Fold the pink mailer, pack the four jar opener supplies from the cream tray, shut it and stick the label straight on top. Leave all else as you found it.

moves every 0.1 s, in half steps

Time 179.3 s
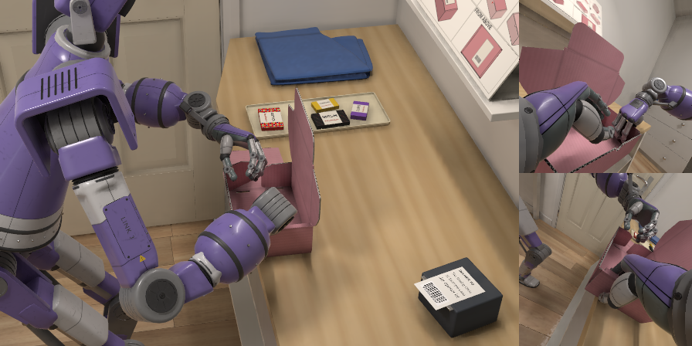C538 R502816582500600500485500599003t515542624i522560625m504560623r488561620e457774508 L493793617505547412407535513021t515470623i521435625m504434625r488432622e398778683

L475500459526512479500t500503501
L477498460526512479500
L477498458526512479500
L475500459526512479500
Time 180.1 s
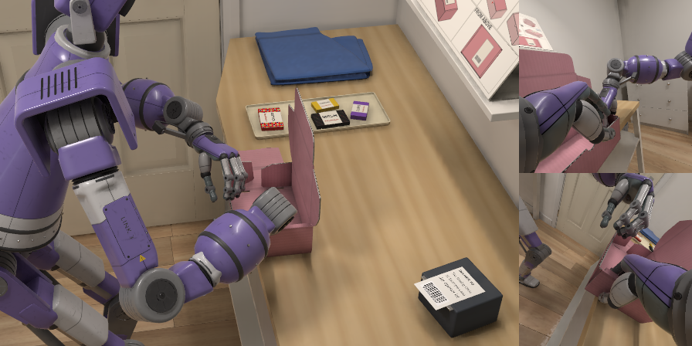C538 R502816582500600500485500599003t515542624i522560625m504560623r488561620e457774508 L483794601511573433425550543026t515474624i521433626m504433626r488432622e398777684

L475502459524512479500
L477504460522510481500
L482510462520508484500
L486524463515506488500
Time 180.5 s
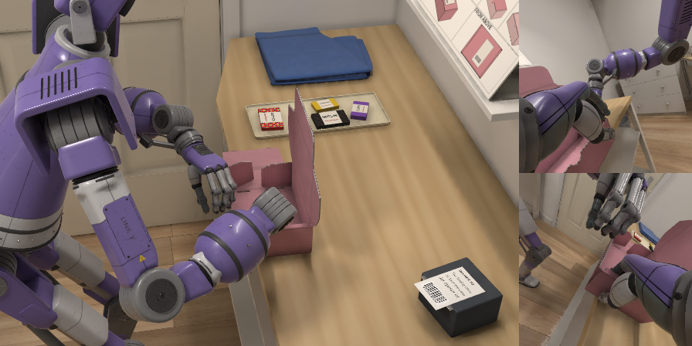C538 R502816582500600500485500599003t515542624i522560625m504561623r488561620e457774508 L478796592518582446437552558026t515474624i521433626m504433626r488432622e398781678

L492538467509504493500
L498550468
L503554472502502498500
L504538481
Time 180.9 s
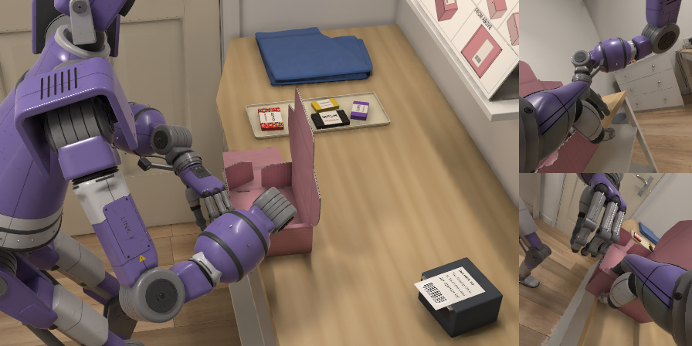C538 R502816582500600500485500599003t515542624i522560625m504561623r488561620e457774508 L477806585519584449440551561026t515474624i521433626m504433626r488432622e397783673

Rt504534481
hold
hold
L507500505500502500500
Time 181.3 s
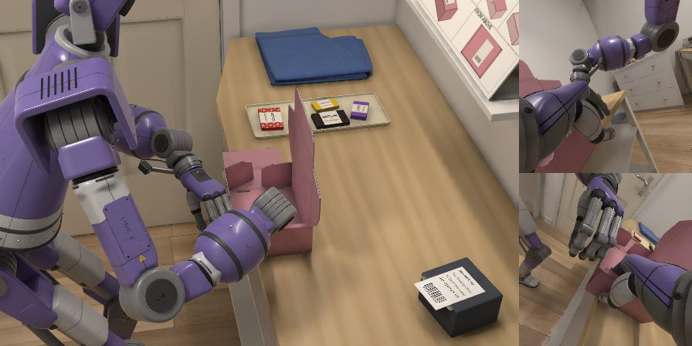C538 R502816582500600500485500599003t515542624i522560625m504560623r488561620e457774508 L478806585519583448440552561026t515474624i521433626m504433626r488432622e398784672

L513500509500504500500
L517500506
L514502502
L514502502
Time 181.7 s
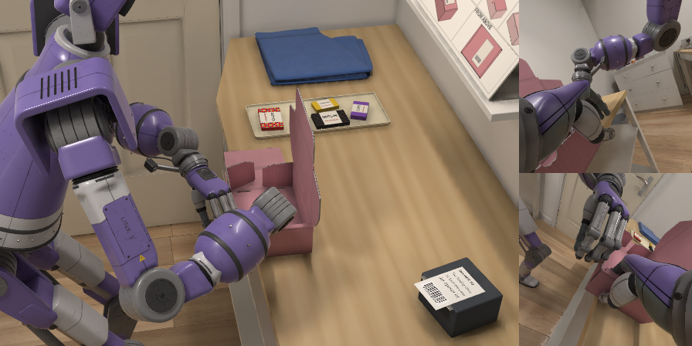C538 R503816582500600500486500599003t515542624i522560625m504561623r488561620e457774508 L480806586519583448441552562026t515474624i521433626m504433626r488433621e401783674

L516502502
L516502502
R500504500 L512504503r499498501
L510504503
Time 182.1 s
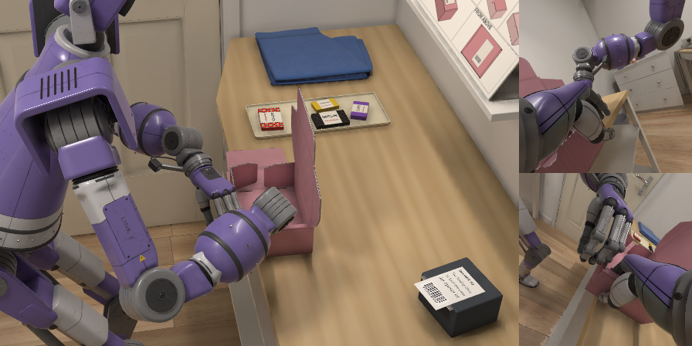C538 R503816582500600500486500599003t515542623i522560625m504561623r488561620e457774508 L482806586519583448441552562026t515474624i521433626m504433626r488434621e404783674

Lr498496501
L506504501
Lr498495501
L504502504
L497490510r497494501
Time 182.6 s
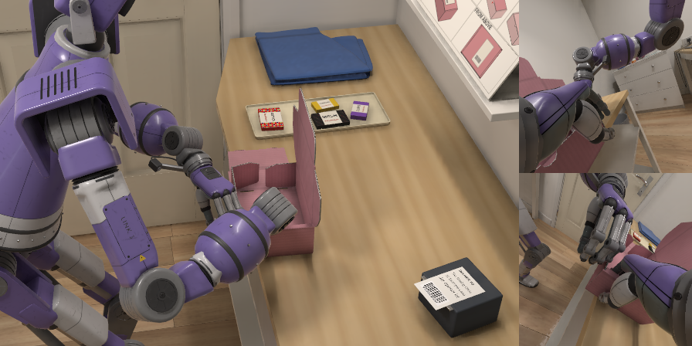C538 R503816582500600500486500599003t515542623i522560625m504561623r488561620e457774508 L482806586519583448441552562026t515474624i521433626m504433626r488434621e404783674

L495474523502502500500
L507466543505506493500r498496501
Rt504533482i498481492m501491496 L525466558511510489500e533470557
L538468566515514486500r501501500e543462562
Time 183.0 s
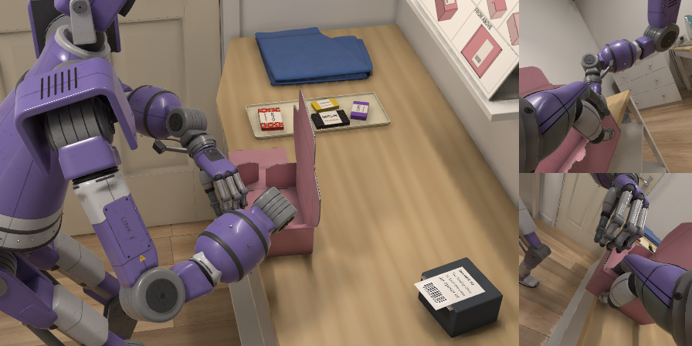C538 R503816582500600500486500599003t515542623i522560625m504561623r488560620e457774508 L484800595521585451446552566026t515474624i521433626m504433626r485428622e406779682

L546470569515516486500r502503499e551456563
L557478556515518490500r502503499e563462543
L571486538513518494500
L584494517512520499500r500501500
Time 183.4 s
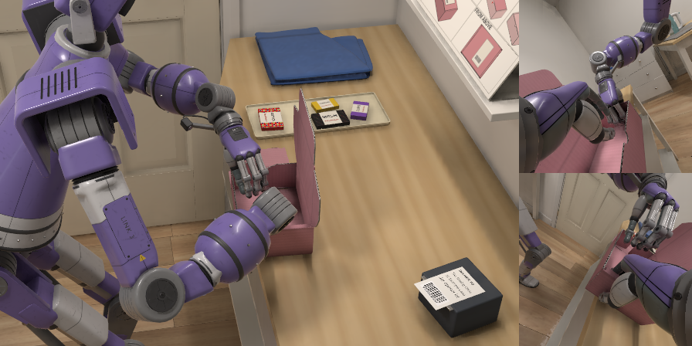C538 R503816582500600500486500599003t515542623i521560625m504560623r488560620e457774508 L499795608521588458461547579026t515474624i521433626m504433626r487431621e420771691

L589502500512520503500r500501500
L575502483511516505500
L559504469511510505500
L537508456508506503500
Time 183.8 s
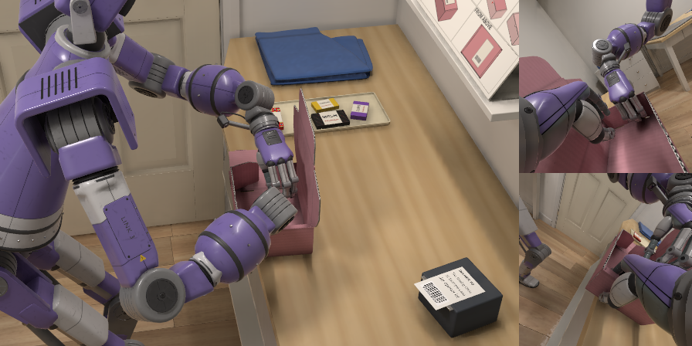C538 R503816582500600500486500599003t515542623i521560625m504561623r488560620e457774508 L513796603514592463468539586026t515474624i521433626m504433626r487432621e439770684

L524508445508502501500
L519508439508502501500
L518508444506502501500
L510504467504500502500
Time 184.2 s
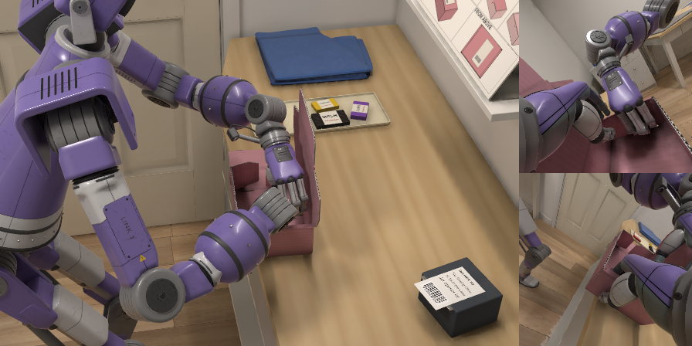C538 R503816582500600500485500599003t515542623i521560625m504561623r488560620e457774508 L517798592512594467469535589026t515474624i521433626m504433626r487432621e448771675

L503502488
hold
L500500500
hold
L500508502
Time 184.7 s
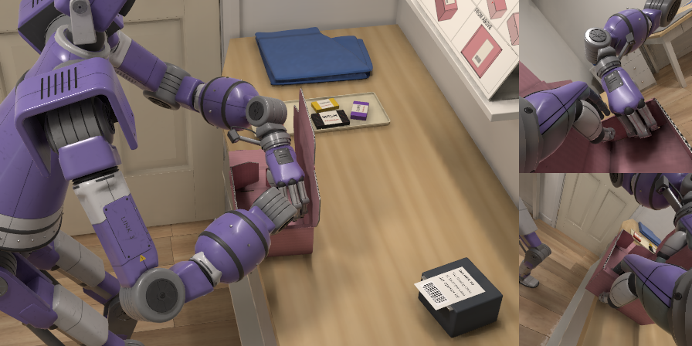C538 R503816582500600500486500599003t515542623i521560625m504561623r488560620e457774508 L517798591512594468469534589026t515474624i521433626m504433626r487432621e449771674

L500518502
L498522502500502500500
L500520500
L500520500
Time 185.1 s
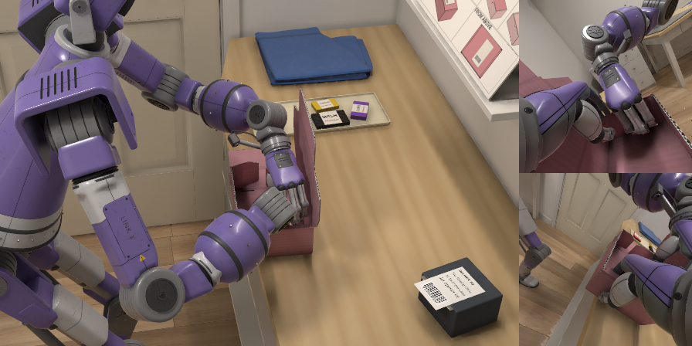C538 R503816582500600500486500599003t515542623i521560625m504560623r488560620e457774508 L517801591512594467470535589026t515474624i521433625m504433626r487432621e448772673

L498526502
L498526502502500502500
Li500501500
Li500502500
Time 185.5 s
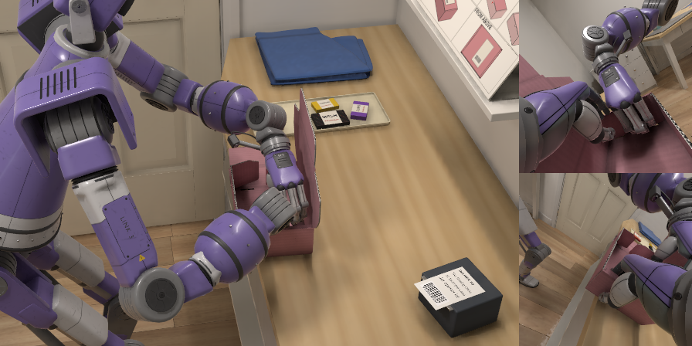C538 R503816582500600500486500599003t515542624i521560625m504560623r488560620e457774508 L517801591513593465470537588027t515474624i521431625m504433626r487432621e448772673

Li500503500
Rt502529484i499483493m500492496
Rt501523489i499487495m500494497 L500526500i500504500
Rt500519492i500489497m500495498r500497499 L500528502
Rt500516493i500491497m500496498 L498528502
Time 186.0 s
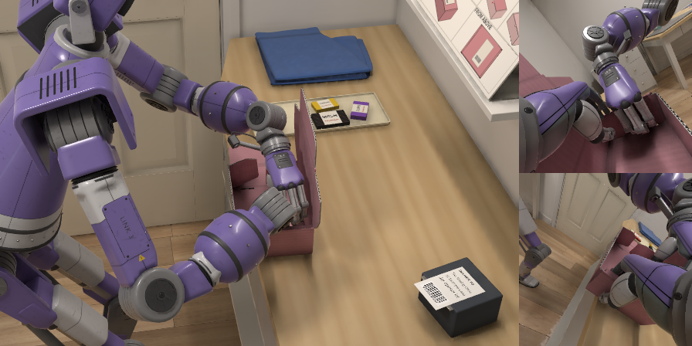C538 R503816582500600500486500599004t515542624i521561625m504561623r488560620e457774508 L517801591513593465471537588027t515474624i521430625m504433626r487432621e448772673

Rt500514495i500492498m500497499r500498499 L498528502i500505500
Rt500513496i500493498
Rt500512496m501498499 Li500506499
Ri500494498 Li500507499
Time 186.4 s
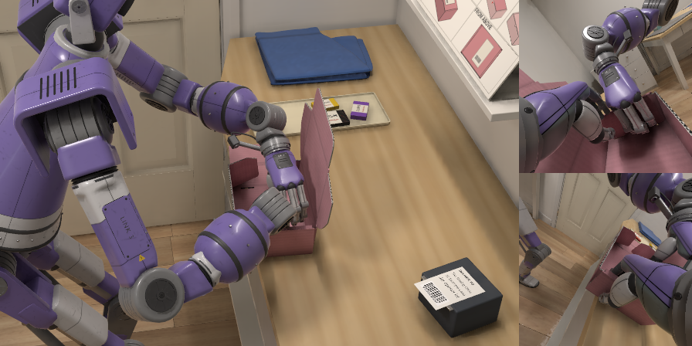C538 R503816582500600500486500599005t515541624i521561625m504561623r488560620e457774508 L517801591513593465470538588028t515474624i521430625m504433626r487432621e448773673

Rr501499500 Li499508499
Rt500509497i499496499 L498528502
Rt500503499i500498500m500499500r500499500 Li499508499
Rt500499500i501500500m500501500r499500500 Li500508499
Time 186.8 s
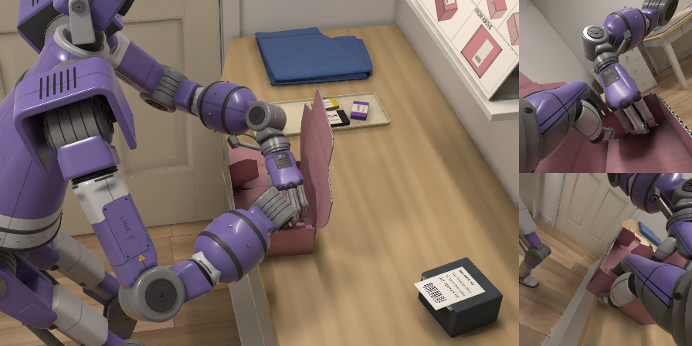C538 R502816582500600500486500599006t515540624i521562626m504562624r488561620e457774508 L517801591513593465470538588027t515474624i521431625m504433626r487432621e448773673

Rt500499500i500501500r499501500 Li500509499
Rt500498500i500502500m500502500r500502500
Rt500498500i500503500m500503500r500503500
Rt500493500i500506500m500506501r500506500
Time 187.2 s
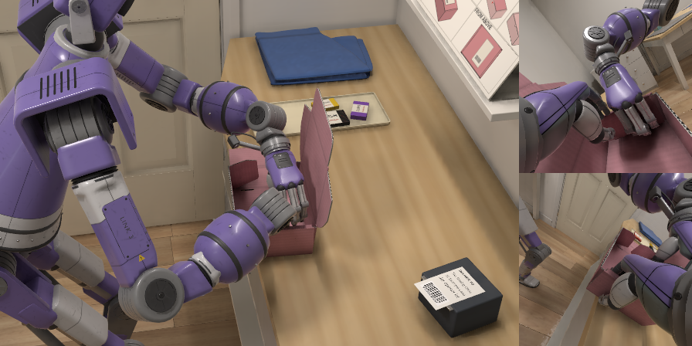C538 R502816582500600500486500599012t514538624i521564626m504564623r488564620e457774508 L517801591513593464470538588027t515474624i521432625m504433626r487432621e448773673

Rt500489500m500507501r500507501 Li500509499
Ri500502500m500504501r500504501
Rt501495500i500498500m500501501r500500501
Rm500498501r500498500 Li499509499
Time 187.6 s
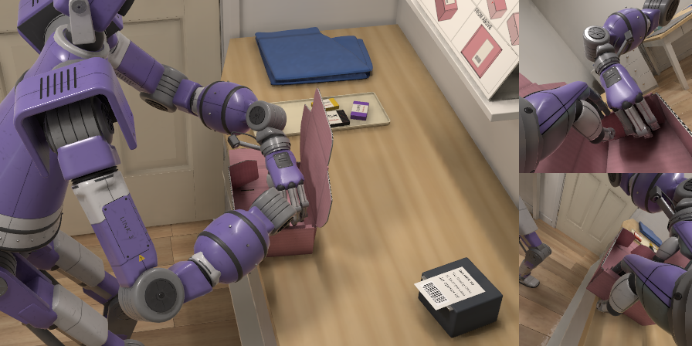C538 R502816582500600500486500599025t515528624i521567626m504569625r488568622e457774508 L517801591513593464470538588026t515474624i521433626m504433626r487432621e448773673

Rm500497501
Rm500497500 L498528502
L498518502i500508498
L498506502
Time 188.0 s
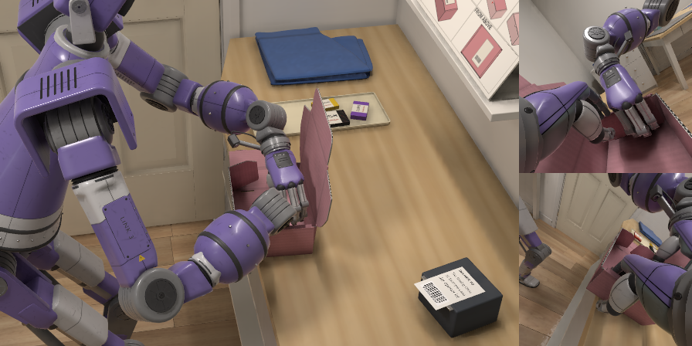C538 R502816582500600500486500599023t515528624i521566626m504566625r488567621e457774508 L517801591512593465470537588026t515474624i521434626m504433626r487432621e448772673

L500492502i500507498
L500482502
L500482502i500503499
Li500495501
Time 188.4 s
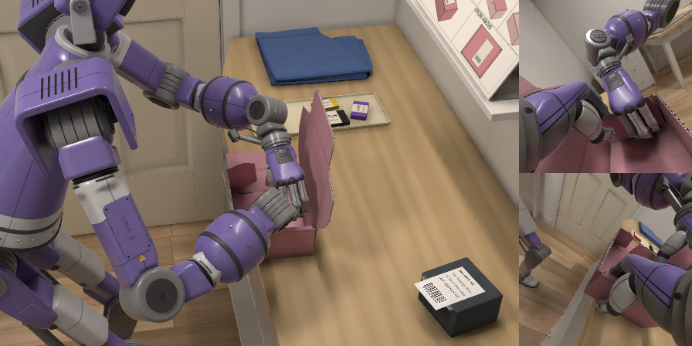C538 R503816582500600500486500599024t515528624i521566626m504566625r488567621e457774508 L517798592512594467470535589023t515474624i521440624m504433626r487432621e449771674

Li500493501
hold
Ri499500499
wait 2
R500504500m499500500
